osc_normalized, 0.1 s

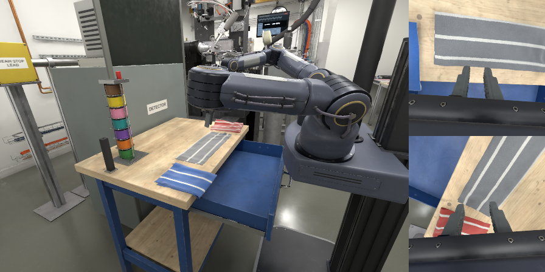R 496 -158 1002, 8 0 -100, 81 58 7, 40. L 504 43 982, 26 -11 -96, 0 -99 11, 22. Base. Camera 152 786 1247, 42 -83 -37, -90 -44 -3

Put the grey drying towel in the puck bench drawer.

[0.056, 0.017, -0.041, 0.003, 0.045, 0.093, 0.21, 0.000, -0.023, -0.046, 0.013, -0.002, 0.000, 0.42, 0.000, 0.000, 0.000]
